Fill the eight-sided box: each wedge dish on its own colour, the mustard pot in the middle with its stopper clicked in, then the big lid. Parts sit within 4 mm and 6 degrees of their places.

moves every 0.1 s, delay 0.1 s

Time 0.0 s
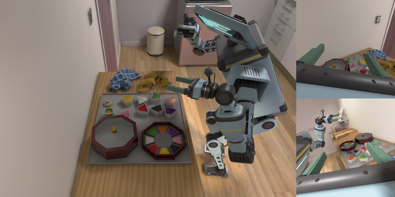C542 R549667573471507404404502529110e598727653 L522647439409506540540529587110e602713398

hold
Re505494508
Re512483521
R501500500e517475528
Re518472527
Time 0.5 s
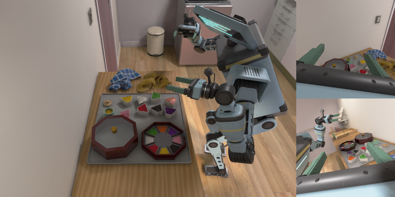C542 R549668573471507404404502529110e600724658 L522647439409506540540529587110e602713398

R500499500e517471524
Re516471521
R500500500e515472518
Re513472515
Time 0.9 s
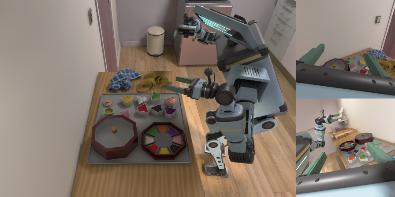C542 R549667573471507405404502529110e607712668 L522647439409506540540529587110e602713398

R501500499500499500500e511473513
Re510474511
Re509476509
Re507483506
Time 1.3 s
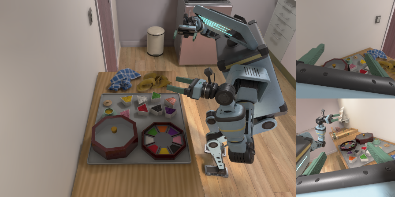C542 R549668573472507404404503528110e612700674 L522647439409506540540529587110e602713398

hold
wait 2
R500500500
hold
B501502504
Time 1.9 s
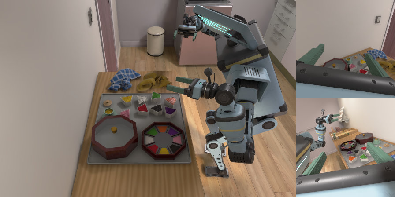C542 R549668573472507404404502529110e614696676 L522647439409506540540529587110e602713398

B502506514
B503512528
B504518541
B506523552
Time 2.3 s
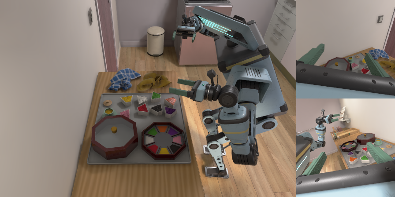C542 R547668567476507403403503525110e607696672 L525647432407506537537529588110e606713394

B507528560
B507531567
B507533573
B507534577
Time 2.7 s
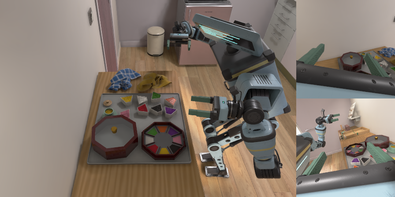C542 R538668538493507400400503507110e579696652 L540647401402506520521529593110e626713378

B508534576
B508533575
B507531570
B506528563
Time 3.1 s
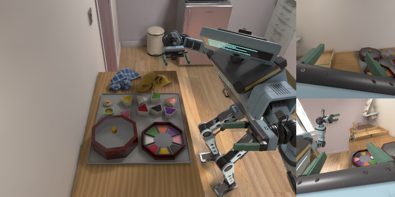C542 R534668498516507401401503485110e549696619 L568647365400506497499529596110e657713363

B505524554
B505519544
B504514532
B502508519
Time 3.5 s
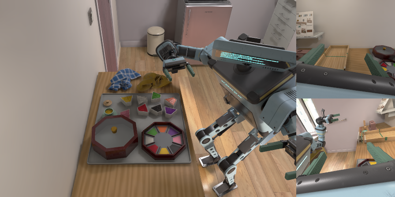C542 R538668472530507405405502470110e532696591 L591647345402506482485529594110e681713356

hold
hold
hold
hold
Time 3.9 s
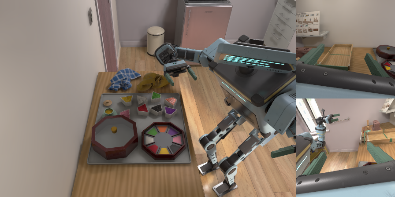C542 R540667464535507407406502465110e529696585 L599647341403506478480529594110e686713356

hold
hold
hold
R495508509504502500460
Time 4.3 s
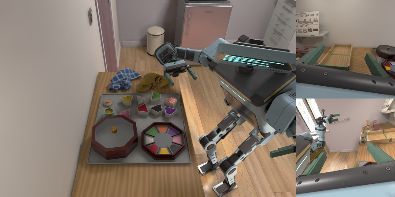C542 R539668464535507406406502465110e529696585 L598647341403506478480529594110e686713356

R489518519509504501460
R484527530513506502460
R481534536516507502470
R480537537518507502500
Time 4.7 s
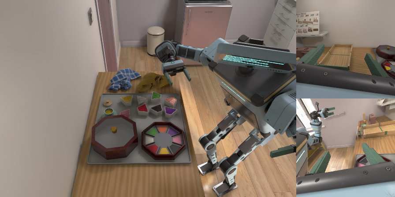C542 R535674472530518406405505471080e535693593 L598647340403506478480529594110e686713356

R479537536519508502500
R480537535519508502500
R481537535518508502500
R482536533518508502500
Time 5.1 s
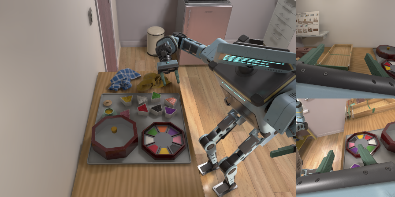C542 R526690487518543412402507483064e546684604 L598647340403506478480529594110e686713356

R482536532519508502500
R483536531519508502500
R484536530518508502500
R485535529518508502500
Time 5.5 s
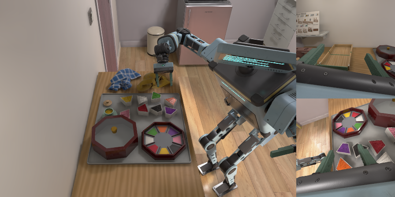C542 R519706501507566425400507496064e553679609 L598647340403506478480529594110e686713356

R486535528518508502500
R487535526518508502500
R488534524516507502500
R490527518511504501500
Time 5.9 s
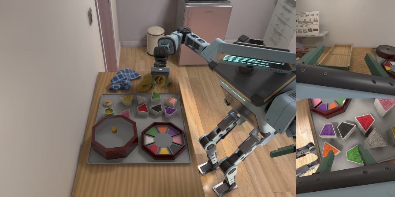C542 R513719512498582442400503508064e554678610 L598647341403506478480529594110e686713356

R493520513506502501500
R497511507503501500500
hold
R500500500
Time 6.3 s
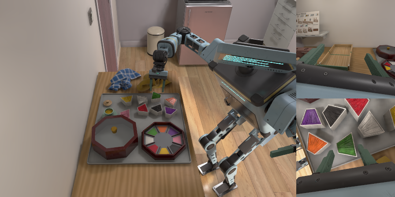C542 R510730519494589455401500513064e554678610 L598647341403506478480529594110e686713356

hold
R500501499
R500505497
R500510494
R499514492500499500500
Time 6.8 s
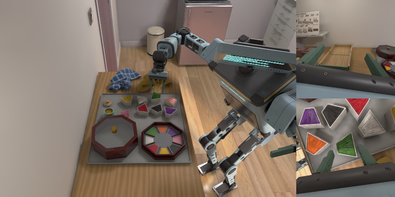C542 R510732518494589455401500514064e553679609 L598647341403506478480529594110e686713356

R498516491
R499513493
R499507496
R500503498
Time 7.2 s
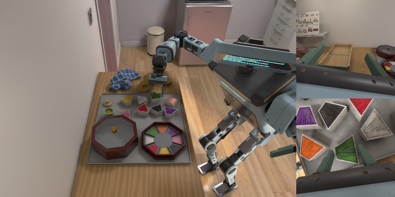C542 R509737515495589455401500513064e550683607 L598647340403506478480529594110e686713356

hold
hold
R500500501500500501487
hold
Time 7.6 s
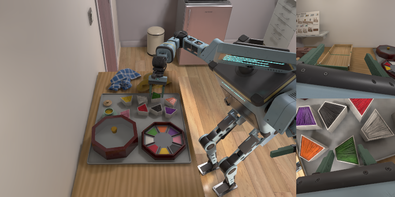C542 R509738515494589455401500513062e550684607 L598647341403506478480529594110e686713356

R500500500500500500500
hold
R500500500500500500495
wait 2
R500493499
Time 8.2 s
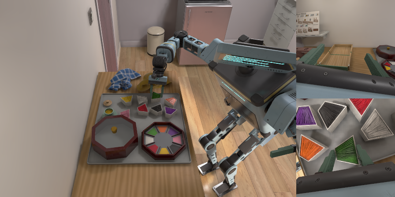C542 R509738515494589455401500513055e550684607 L598647341403506478480529594110e686713356

R500485497
R499476489500503500500
R498472478500506500500e481511486
R496478463499510500500e469523473
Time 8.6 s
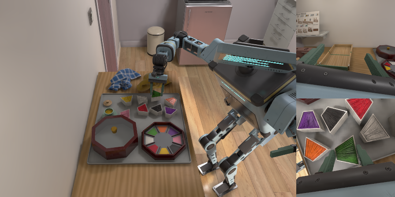C542 R509732513493589455401500514055e548685606 L598647341403506478480529594110e686713356

R494486451499513500500e460531460
R494494446500514500500e457532450
R494495444500515500500
R495495444499515500500
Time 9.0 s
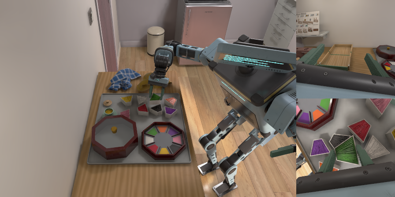C542 R508726497487589456404500528055e533696590 L598647341403506477480529594110e686713356

R494495444499515500500
R494497444500515500500
R495498444500515500500
R495499446499514500500
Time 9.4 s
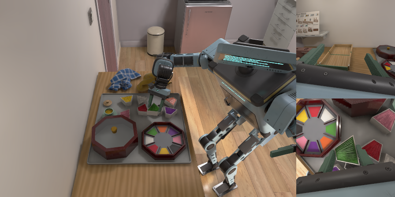C542 R505724470477589461414500551055e520703563 L598647341403506477480529594110e686713356

R495500449499514500500
R496501460500511500500
R498501473500507500500
R499501487
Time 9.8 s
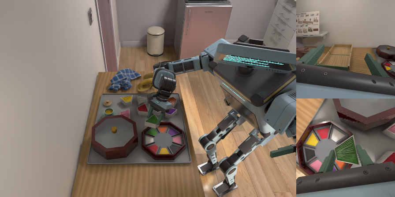C542 R504725449470589467425500567055e517704538 L598647340403506477480529594110e686713356

R499500496499501500500
hold
R500500501500500500500
hold
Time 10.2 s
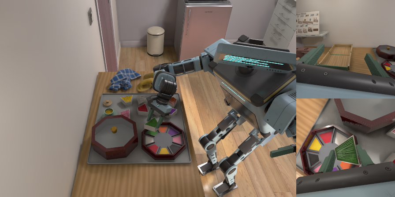C542 R503725445469589467428501569055e517704535 L598647341403506478480529594110e686713356

R502505500501499500500
R502511499501498500500
R501514499
R500514501
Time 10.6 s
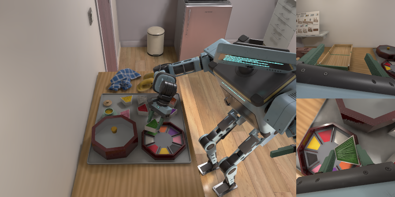C542 R504728445470590467426500568055e517705535 L598647340403506478480529594110e686713356

R499512502
R498509502
R498508501
R500508501
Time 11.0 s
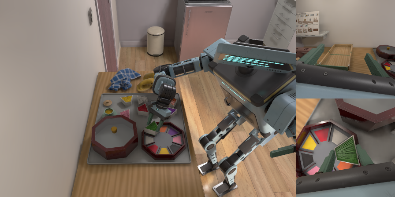C542 R504733446470589467426500568055e518708536 L598647341403506478480529594110e686713356

R500506500
R500504500
hold
hold
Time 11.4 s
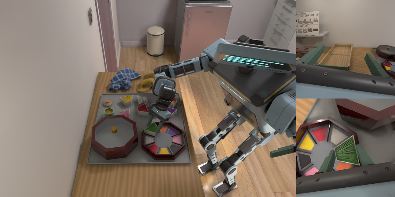C542 R504735446470589467426500568055e518709537 L598647341403506478480529594110e686713356

R500501500500500499510
R500501500500500499508
hold
hold
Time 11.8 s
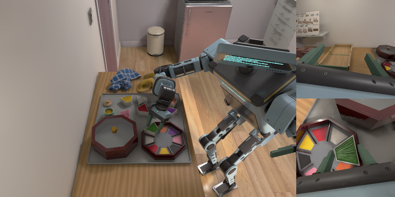C542 R504736446470590467426500568063e518709537 L598647341403506478480529594110e686713356

R500499500
R500493500
R499486502
R498481509500496501500
R496480518500492500500
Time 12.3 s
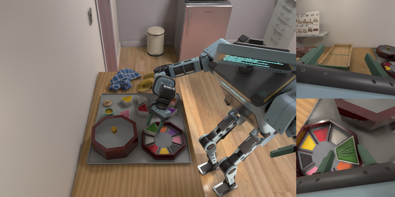C542 R503734446470590467426500568063e518708537 L598647341403506478480529594110e686713356

R493485530500486500500
R491492539500482500500
R490496543500481500500
R489497543499481500500
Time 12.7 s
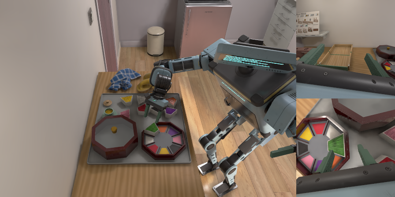C542 R500726457476589462415500553063e518704550 L598647340403506478480529594110e686713356

R490499543499480500500e514492548
R490501544499480500500
R490502544500480500500
R490504544500480500500
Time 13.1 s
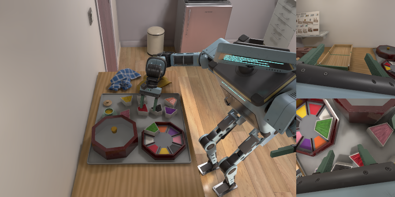C542 R495726476488589455404501527063e523701570 L598647341403506478480529594110e686713356

R490505544499480501500
R491506545499480500500
R491507544500480500500
R491508541500481500500
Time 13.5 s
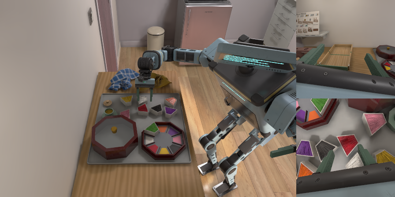C542 R491728495502588453400501498063e530699584 L598647341403506478480529594110e686713356

R493507532500485500500
R495505523500490500500
R498503512
hold
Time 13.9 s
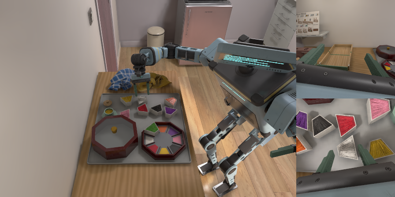C542 R487730509512588454403501476063e533697589 L598647341403506478480529594110e686713356

hold
hold
R500505497
R500511495
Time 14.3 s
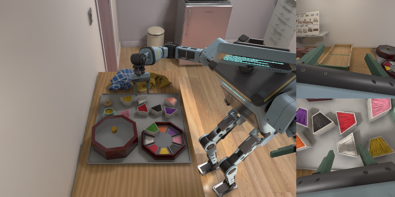C542 R487731511512588454403501475063e533697590 L598647340403506478480529594110e686713356

R501515493500501500500
R501516492
R501512493
R501507496
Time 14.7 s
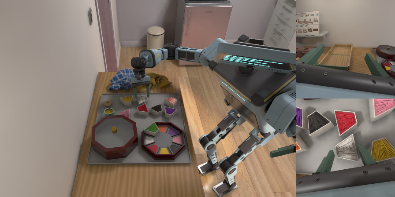C542 R488736508512588454403501476063e533699589 L598647341403506478480529594110e686713356

R501503498
hold
R500500500
R500500500500500500488
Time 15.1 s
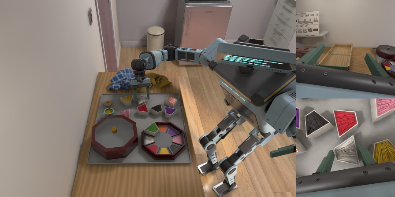C542 R488738507512588454403501476063e533700588 L598647341403506478480529594110e686713356

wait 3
R500500500500500500495
hold
hold
R500494500
R500486500
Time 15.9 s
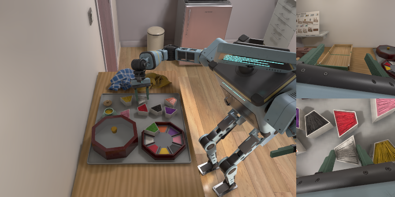C542 R488738507512588454403501476055e533700588 L598647341403506478480529594110e686713356

R500476496
R501471489
R504475475500502500500
R506482461500504500500
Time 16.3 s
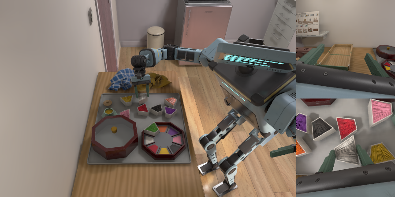C542 R488730505512588454403501476055e531699586 L598647341403506478480529594110e686713356

R507489451500504500500e481502470
R507492447500504500500
R507494445500504500500
R508495445499504500500
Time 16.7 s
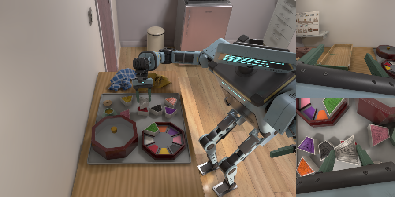C542 R491725488510588454402501481055e524700574 L598647341403506477480529594110e686713356

R508497446499504501500
R508498446500504501500
R508500446500505500500
R508502445500505500500
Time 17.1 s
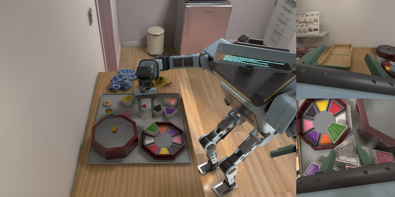C542 R495723462506588453401500487055e518701555 L598647341403506477480529594110e686713356

R507504447500504500500
R507504450500504500500
R506504461
R504503474499502501500
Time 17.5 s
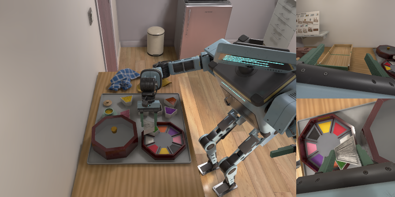C542 R499725439504588454400501494055e516701535 L598647340403506477480529594110e686713356

R502502488
R500500497500501500500
hold
hold
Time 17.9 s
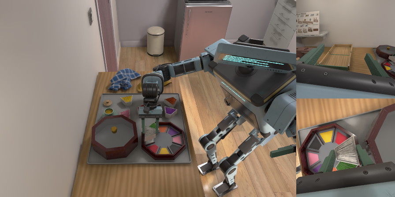C542 R500726432502588453400500496055e516701529 L598647341403506478480529594110e686713356

R500504500
R500509501
R500512501
R499513501
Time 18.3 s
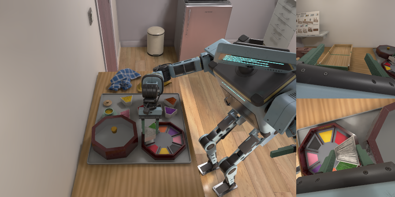C542 R500727432502588453400500496055e517702529 L598647340403506478480529594110e686713356

R498512500
R497510500
R499508500
R500507500
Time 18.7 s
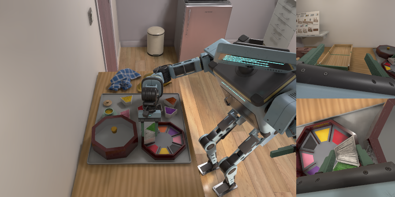C542 R499733432502588453400500496055e517704530 L598647340403506478480529594110e686713356

R500506500
R499504500
R500502500
hold
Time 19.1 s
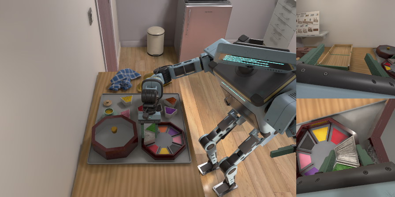C542 R499735432502588453400500496055e517706530 L598647341403506478480529594110e686713356

hold
R500501500500500500510
R500501500500500500508
hold
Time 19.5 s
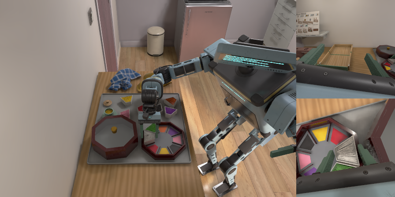C542 R499736432502588453400500496064e518706530 L598647341403506478480529594110e686713356

hold
R500495500
R499487501
R496479505
R490475514500499500500
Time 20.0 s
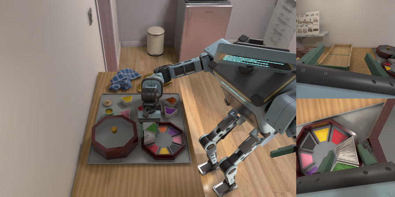C542 R499732433502588453400500496063e517705530 L598647340403506478480529594110e686713356

R482478525
R473487537499498500500
R468496543498498500500
R466500546498498500500
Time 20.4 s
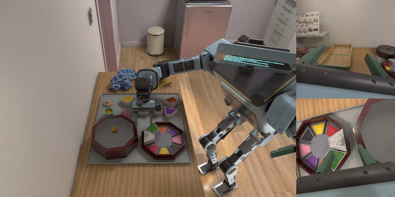C542 R490724444503588452400500494063e516700537 L598647340403506478480529594110e686713356

R466500546499497500500
R466501545499497500500
R467505544499498500500
R468511543499498500500
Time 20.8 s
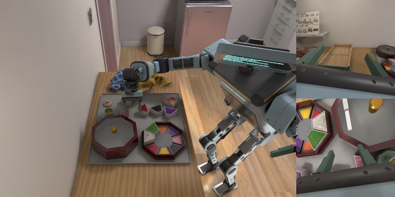C542 R475725464505587450401500490063e516700549 L598647340403506478480529594110e686713356

R472515538
R479515529499499500500
R488510517
R494505508
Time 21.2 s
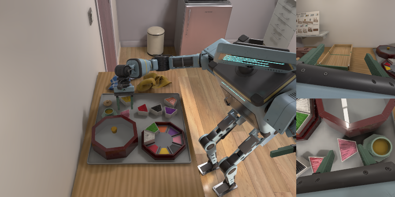C542 R464731478506586449401500488063e517700555 L598647341403506478480529594110e686713356

hold
hold
hold
Re499496501
Re498489504
